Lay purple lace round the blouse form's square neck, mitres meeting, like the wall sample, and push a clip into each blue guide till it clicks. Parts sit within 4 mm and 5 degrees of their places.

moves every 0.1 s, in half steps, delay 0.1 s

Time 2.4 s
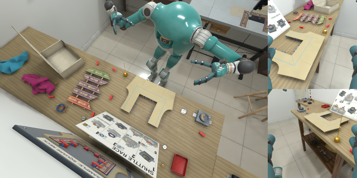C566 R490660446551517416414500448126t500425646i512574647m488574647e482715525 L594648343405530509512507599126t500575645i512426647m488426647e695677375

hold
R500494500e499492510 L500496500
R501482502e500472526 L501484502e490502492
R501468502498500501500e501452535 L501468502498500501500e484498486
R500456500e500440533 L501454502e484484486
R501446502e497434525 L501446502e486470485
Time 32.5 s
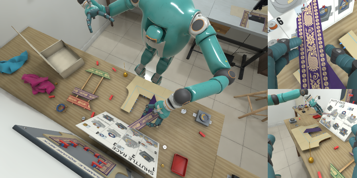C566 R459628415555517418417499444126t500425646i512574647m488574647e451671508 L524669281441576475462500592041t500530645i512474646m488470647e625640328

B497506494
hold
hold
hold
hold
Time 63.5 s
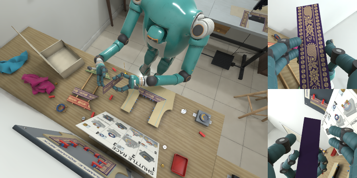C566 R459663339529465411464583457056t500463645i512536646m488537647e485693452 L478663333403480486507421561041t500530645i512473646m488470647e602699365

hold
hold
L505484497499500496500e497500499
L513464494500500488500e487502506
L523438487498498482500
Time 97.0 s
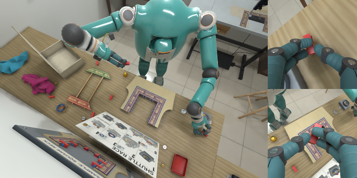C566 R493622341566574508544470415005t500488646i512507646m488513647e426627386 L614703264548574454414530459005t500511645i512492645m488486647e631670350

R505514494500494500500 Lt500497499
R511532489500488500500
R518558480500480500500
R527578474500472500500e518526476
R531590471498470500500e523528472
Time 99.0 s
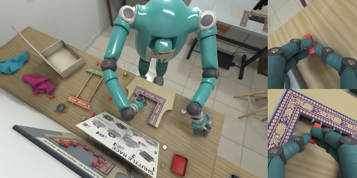C566 R518700317533575558594468487003t500489645i512505645m488514648e472648353 L614703264549574454414530459005t500512645i512492645m488486647e631670350

Rm500494498
hold
R500502500
R502510504498504496500
R503520510497506492500
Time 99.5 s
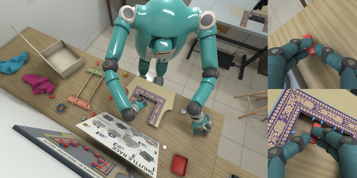C566 R519701317533575558594468488004t500489645i512506646m488514648e473648352 L614703264549574454414530459005t500512645i512492645m488486647e631670350

R505522514497508492500
R506518519497506494500
R510510521498504496500
R510502519
R510500519500500498500
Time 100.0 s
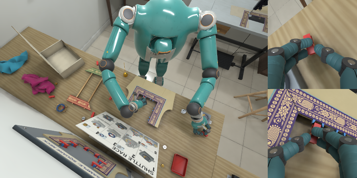C566 R521705321540574554591462484004t500489645i512507646m488514648e465654357 L614703264548574454414530459005t500512645i512492645m488486647e631670350

R510500519
R508502517
R507502511t500502499m500495498
R503502506t500501500m500498500
Rt500499500i500501500m500501500
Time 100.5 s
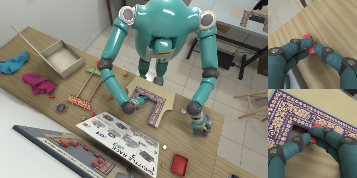C566 R523705325541574554591461484004t500488645i512507646m488513647e463655359 L614703264549574454414530459005t500512645i512492645m488486647e631670350

Rt500498500i500503500m500503500
Rt500497499i500504500m500505500
Rt500496499i500505500m500506500
Rt500492500i500510501m500510501
Rt500494501i500510501m500511501
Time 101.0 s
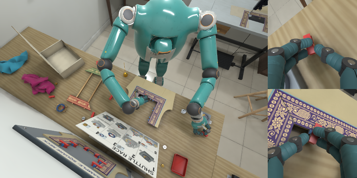C566 R523706326541574554591461484010t500485645i512510646m488514646e462655359 L614703264549574454414530459005t500512645i512492645m488486647e631670350

Rm500511501
Rm500510501
R502500500t500499500m500510502
R497500490m500505501
R490500479m500497500
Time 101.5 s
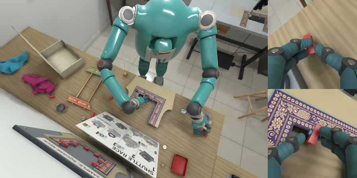C566 R523706326541574554591461484025t500479646i512520647m488524646e463655359 L614703264549574454414530459005t500512645i512492645m488486647e631670350

R490500477498502504500m500495500
R492504479495504506500m500495500
R495506485493508509500
R499504492491514515500t500497501
R502502496488518521500t500496501
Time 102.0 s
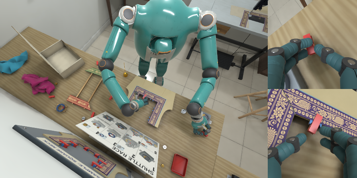C566 R522706321539577550592465482022t500481645i512520647m488521647e464654357 L614703264549575454414530459005t500512645i512492645m488486647e631670350

R506502497486520523500
R508502497486520523500e484482502
R508502497488520523500t500499500e490480497
R509502495490520523500t500501500
R509504495492520525500t500505500i500496500m500496500
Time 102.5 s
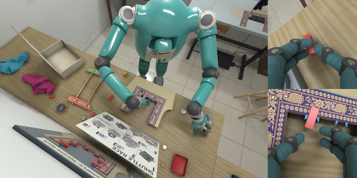C566 R523707319529590534593481469025t500477646i512520647m488520647e460650358 L614703264549574454414530459005t500512645i512492645m488486647e631670350

R509502495494520524500t500503499i500498499m500497499
R508502497494518522500t500506498i500495499m500495499
R506502497496514518500t500502500i500499500m500499500
R504500498497508512500t500504499i500497499m500497499
R502502500499504506500t500499500i500501500m500500501
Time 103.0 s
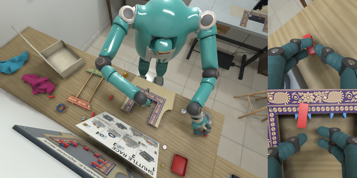C566 R525707318514596524589498454016t500483645i512516646m488516646e463647356 L614703264549574454414530459005t500512645i512492645m488486647e631670350

Rt500503499i500497499m500497499
Rt500500501i500500501m500500501
Rt500504499i500498500m500498499
Rt500506498i500496499m500496498
R503500506t500498500i500501500m500501500
R507498513t500496502i500502501
